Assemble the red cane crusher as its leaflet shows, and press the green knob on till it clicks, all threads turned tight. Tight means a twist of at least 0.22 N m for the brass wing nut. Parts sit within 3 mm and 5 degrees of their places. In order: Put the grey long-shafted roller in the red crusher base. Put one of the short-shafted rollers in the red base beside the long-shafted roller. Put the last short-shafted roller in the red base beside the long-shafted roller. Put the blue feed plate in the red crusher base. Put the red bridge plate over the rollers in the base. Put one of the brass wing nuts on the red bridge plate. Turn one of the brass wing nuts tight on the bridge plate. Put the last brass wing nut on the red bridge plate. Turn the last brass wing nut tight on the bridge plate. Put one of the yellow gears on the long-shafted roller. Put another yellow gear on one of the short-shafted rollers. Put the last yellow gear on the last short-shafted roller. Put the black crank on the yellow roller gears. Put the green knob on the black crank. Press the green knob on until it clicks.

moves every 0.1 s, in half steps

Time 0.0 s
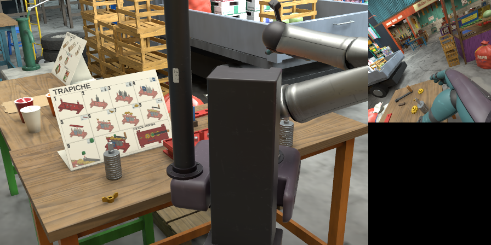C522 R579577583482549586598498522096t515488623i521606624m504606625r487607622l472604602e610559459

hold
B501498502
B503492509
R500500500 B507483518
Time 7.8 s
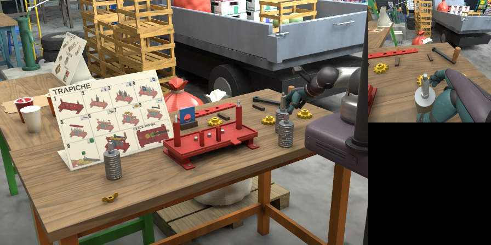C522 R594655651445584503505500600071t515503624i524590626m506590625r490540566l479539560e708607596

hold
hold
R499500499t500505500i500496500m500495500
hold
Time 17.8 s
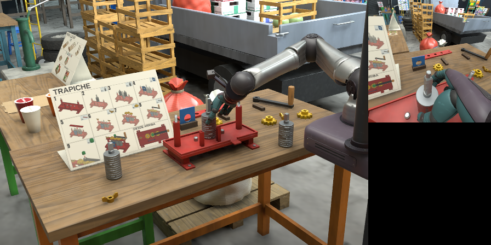C522 R519645618447584510517499599067t515506624i524587626m506588625r490540566l478539560e614589637

hold
R503468500t500498500i500503500m500503500
R501434499500498500500
R499396499501488501500e530452499
R493374496500476503500e541446496
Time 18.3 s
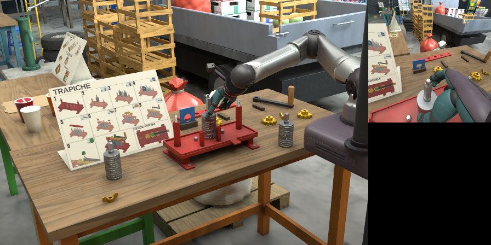C522 R519639618447584510517499599070t515504624i524590626m507590625r490540566l478539560e615584637

R479364490500468503500e538450496
R462364481500464503500e520452492
R435382468500464503500e486462488
R413404456500464503500e455476485
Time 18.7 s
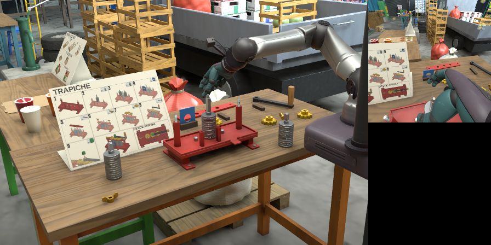C522 R513616616445584499497499600071t515504624i524590626m507591625r490540566l478539560e619577636

R392438446500462503500
R379468441499462504500
R374498438500462506500e410522479
R374520438500464506500e408534477
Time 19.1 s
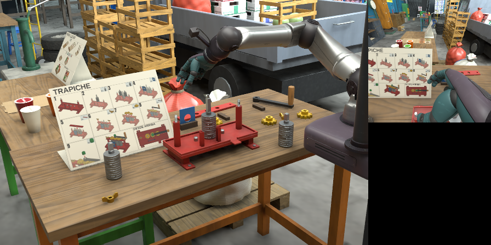C522 R494608606446583487476500597071t515504624i524590626m507591625r490540566l478539560e607576632

R377538439499464504500e408544474
R379550441499464504500e411550472
R382560441499464504500e418552470
R385568444499464504500e421558468
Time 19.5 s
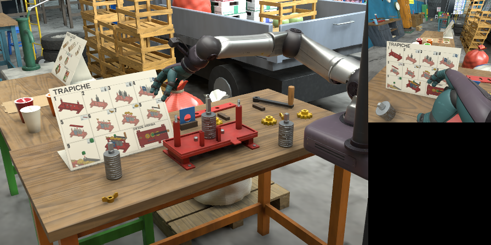C522 R477614598448582477459500591071t515504624i524590626m507591625r490540566l478539560e592583628

R388576444499464504500e423564463
R392582446499464504500
R398588446499464504500
R406590449499466504500
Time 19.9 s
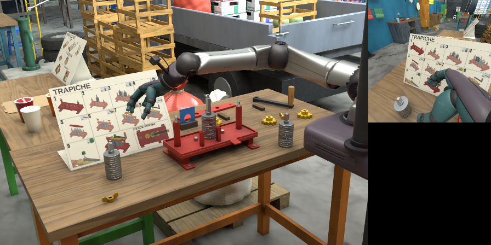C522 R456627587453581464439500579071t515504624i524590626m507591625r490540566l478539560e580592622

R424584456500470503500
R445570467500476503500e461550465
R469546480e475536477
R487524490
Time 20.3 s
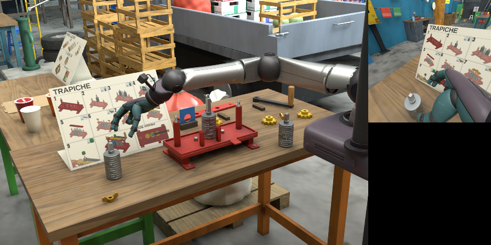C522 R445640581458580457428500569071t515504624i524590626m507591625r490540566l478539560e572600615

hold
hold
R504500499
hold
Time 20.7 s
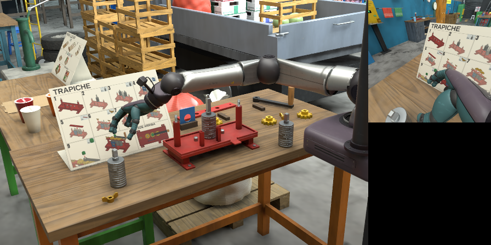C522 R444641580458580457428499569071t515504624i524590626m507591625r490540566l478539560e572601615

hold
R510486487
R519476473
R531478448499500499500
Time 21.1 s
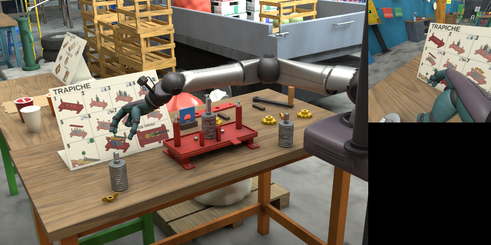C522 R445639579458580457428499569071t515504624i524590626m507591625r490540566l478539560e572600615

R539490431
R532510430e496504496
R521520441
R511520462
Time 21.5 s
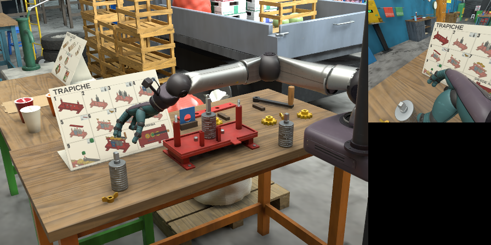C522 R450640569458580456428500569071t515504624i524590626m507591625r490540566l478539560e572599615

hold
hold
hold
hold
R499512479
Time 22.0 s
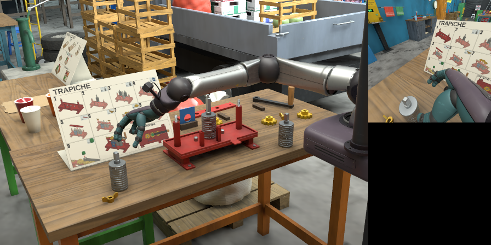C522 R451641566459580456428500569071t515504624i524590626m507591625r490540566l478539560e571600615

R494528459
R490542446
R485548447
R484550454
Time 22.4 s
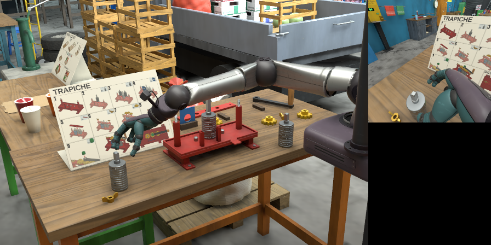C522 R449647559459580456428500569071t515504624i524590626m507591625r490540566l478539560e568602611

R481550460e475534466
R479546467
R481542471
R488530481
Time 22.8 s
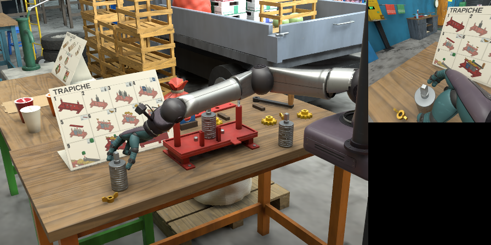C522 R445655553459580456427500569071t515504624i524590626m507591625r490540566l478539560e563607605

hold
hold
R501498499t500506500i500496500m500495500
hold
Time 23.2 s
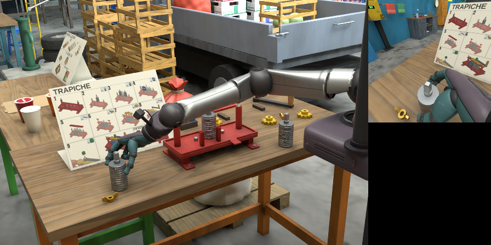C522 R444657552459580456428500569069t515505624i524589626m507589626r490540566l478539560e562608604

Rt500506500i500496500m500495500
Rt500505500i500496500m500495500
Rt500505500i500496500m500495500
Rt500504500i500495500m500495500
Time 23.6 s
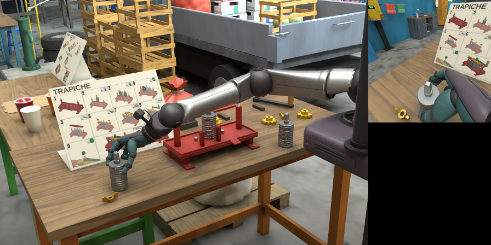C522 R444657552459580456428500569055t515512624i524584626m506583626r490540566l478539560e562608604

Rt500504500i500495500m500499500
Rt500504500i500495500
Rt500504500i500495500
Rt501506500m500495499
Rt502522496i499489498m499487497r500501498l501500498
Rt503536489i498481496m499481494r500500497
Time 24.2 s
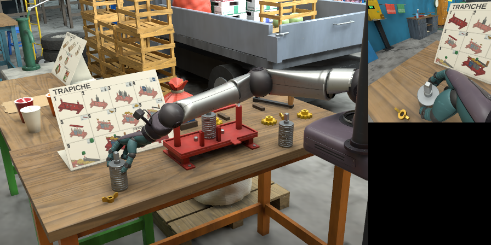C522 R444657552459580456428500569048t515517624i524579626m506581625r490540565l479539559e562608604

Rt504539487i498479496m499479494r500500497l501500497
Rt504540486i498478495m500478494r500500497
Rr500500497l501500497
Rr500500497
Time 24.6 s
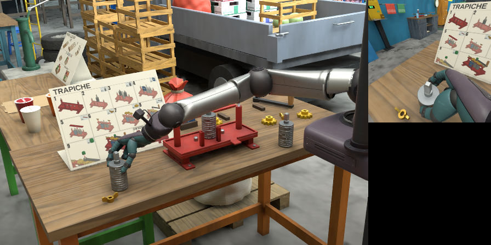C522 R444657552459580456428500569046t515518624i524578625m506580625r490540561l479539555e562608604

Rr500500497l500500498
Rr500501497l500500498
hold
R503494500r500501498l500501498
R503488500
R503482500
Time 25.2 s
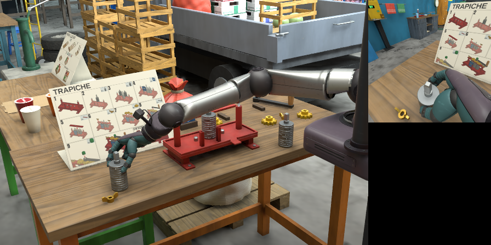C522 R444657552459580456428501569046t515518624i524578625m507580625r490541557l479540552e562608604

R503474500r499501499l500501499
R503460500
R504442501500498503500
R507418502t508540486m499477493r500502499l500501500e500464506
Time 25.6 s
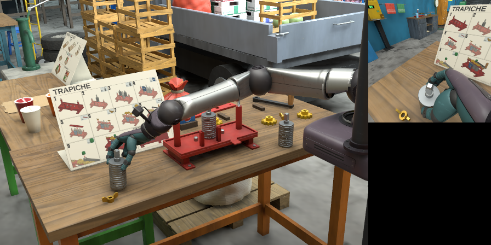C522 R444654552459580456428501569046t511518624i524578625m506581626r490542556l478541551e562606604

R510390504e505452511
R513368507e506442509
R515350510500496500500e510434510
R521346513t509540486
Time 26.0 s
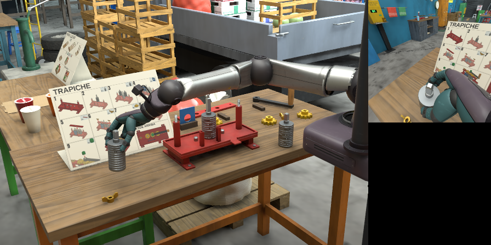C522 R445636553459580456427500568046t512518624i524578625m505580626r490543556l478542551e564598606

R524344516500496500500
R529342519
R535346525501496501500e522434512
R541348530
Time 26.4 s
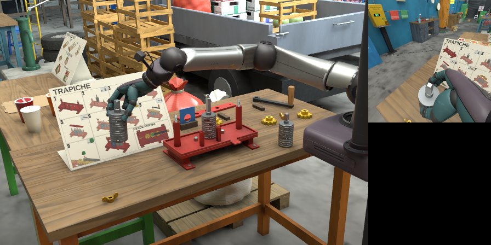C522 R448613556460580455426501567046t514518624i524578625m505580626r490543556l478542551e567586608

R545352535
R552354539500496500500
R557358545
R566362551e543452522
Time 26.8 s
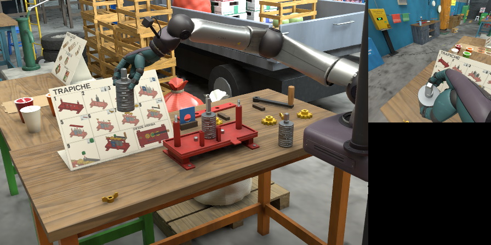C522 R454593561461580455425500566046t514518624i524578625m505580626r490543556l478542551e573575611

R571368556e549458525
R578376561500496500500e556462529
R584386566
R592396572
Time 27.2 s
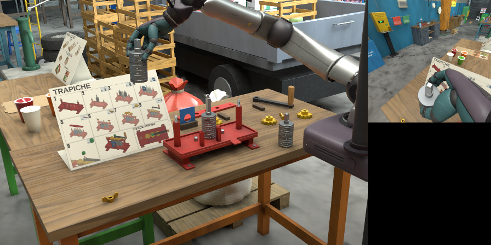C522 R467571572462580454424501564046t514518624i524578625m505580626r490543556l478542551e582569616

R599408579500496500500
R606422584
R610438588
R613456591501496501500e588516551
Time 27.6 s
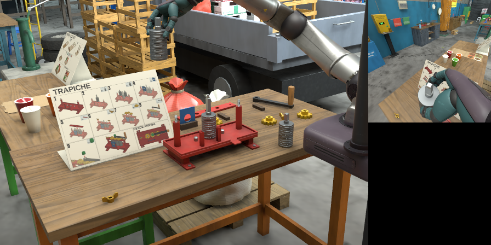C522 R482559585462580453423501563046t514518624i524578625m505580626r490543556l478542551e595565623

R616476594e594532554
R616500594e598548555
R616520594500498500500t508540485i497478495m501478493e602552551
R610542588500496500500e604566547
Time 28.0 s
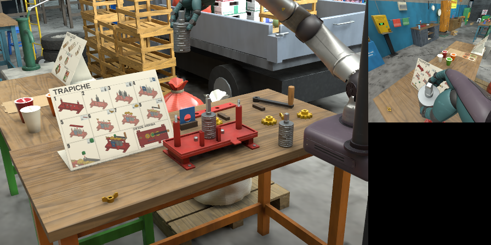C522 R500559600462580453422500562046t514518624i523578625m505580626r490543556l478542551e611571632

R605560582
R595578575
R587592569500496500500
R577602562
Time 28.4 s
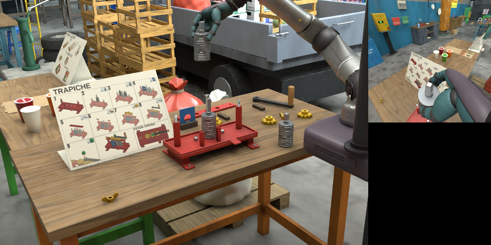C522 R516571613463580452421500561046t515518624i523578625m506580626r490543556l478542551e628585638

R570612555
R561620546500498500500
R552626539500496500500e567614497
R545630532
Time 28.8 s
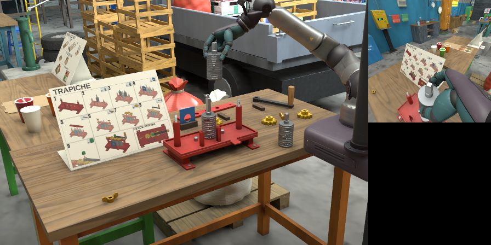C522 R526592621464580452420500560046t515518624i522578625m506579626r490543556l478542551e642602639

R536634526
R529636522500498500500
R525636517500498500500e542600471
R520632512500496500500t505541485
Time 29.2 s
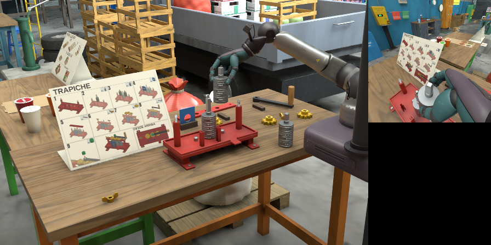C522 R531615625464580451419500558046t515518624i522578625m506579626r490543556l478542551e650620636

R513622507e537564472
R508604503e540528481
R507582502501498499500e538498491
R507554502e527486496
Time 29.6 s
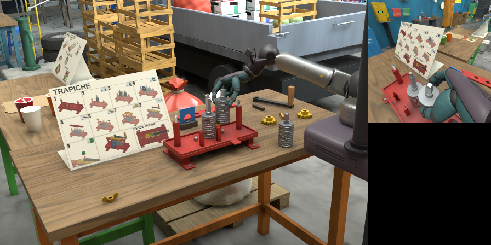C522 R532635626465580450418500557046t514518624i522578625m506580626r490543556l478542551e656628632

R506526500e514484500
Re507488502
R503494500
hold
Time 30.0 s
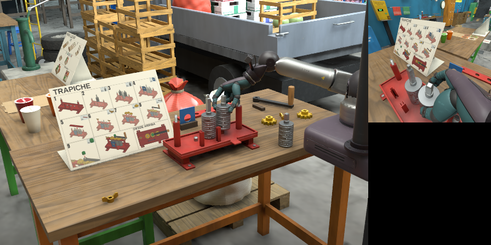C522 R532639626466580450418500557046t514518624i522578625m506580626r490543556l478542551e659627632

hold
R501492499
R499492496504500499500
R494494494506500497500
R493496493509498497500
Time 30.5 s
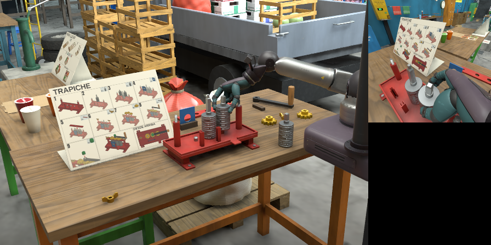C522 R532639626466580451418500557046t514518624i522578625m506580626r490543556l478542551e658626632

R494500494
R499502496504500499500
R501504499
R503504500
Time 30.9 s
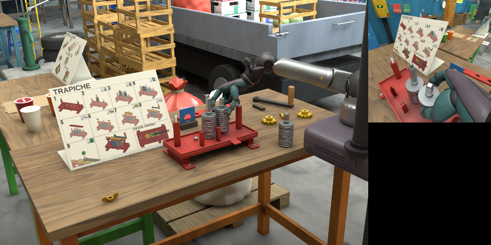C522 R531641625468582453418500557046t514518624i522578625m506580626r490543556l478542551e657625633

R504506501
R503506500
R503506500
R503506500
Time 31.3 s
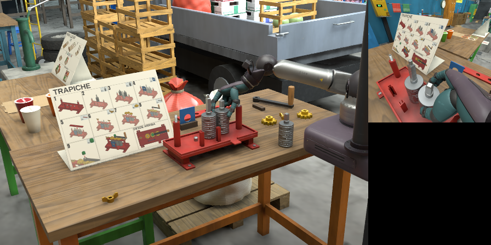C522 R531644625468583454418500557046t514518624i522578625m506580626r490543556l478542551e657626632

R503504500
hold
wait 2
R503492500
hold
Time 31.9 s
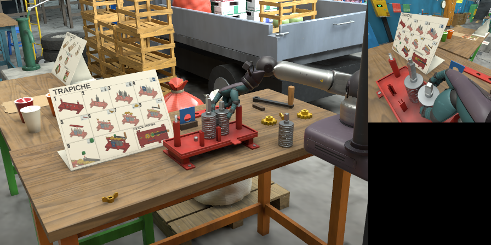C522 R531644625468583454418500557046t515518624i523578625m506579626r490543556l478542551e658627632

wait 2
R501500499t503526494i499487498m500487497
R501502499t501505500i500498500m500498500
Rt500498500i500502500m500502500
Rt500497500i500504500m500504500
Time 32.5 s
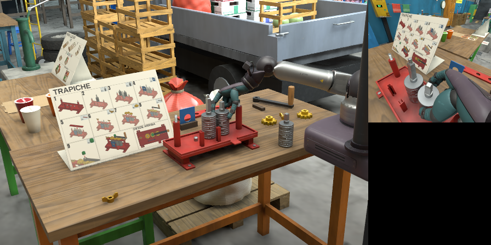C522 R531644625467582454418499557050t515515625i523580626m506581626r490543556l478542551e658627632

Rt500491499i500508500m500507500r500499501l500499501
R501502499t500487499i500512500m500511500r500499502l500500503
Rt500492500i500506500m500505500r500498506l500499504
Rt500498500i500500499m500500499r500499504l501497504
